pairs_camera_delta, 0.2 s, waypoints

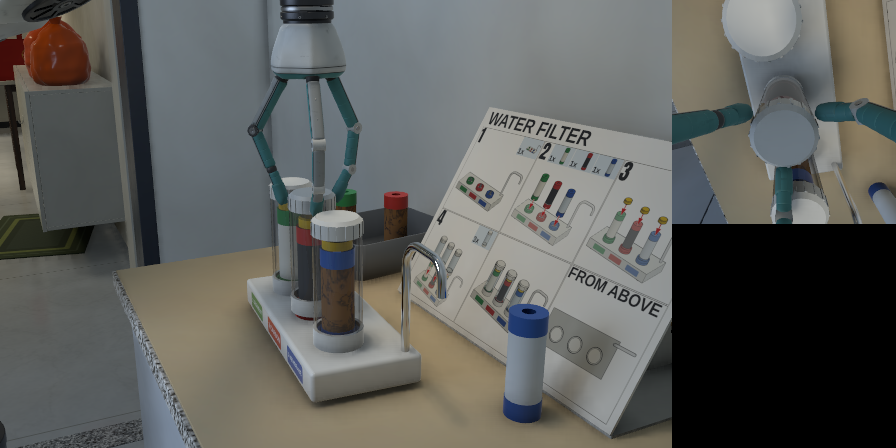R -29 -31 864, 1 96 29, 94 9 -34, 60, tips 0 -36 199, 32 18 199, -31 18 199. Base. Camera 409, -1 -96 -29

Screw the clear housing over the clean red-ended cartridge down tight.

position x=+0 y=+1 z=+0 rotation rx=-0.6 ry=-34.5 rz=-10.3 grip=+2 thumb thumb_x=+0 thumb_y=-1 thumb_z=+0 index index_x=+0 index_y=+0 index_z=+0 middle middle_x=-1 middle_y=+1 middle_z=+0 | base forward=+0 left=+1 turn_left=+0.0
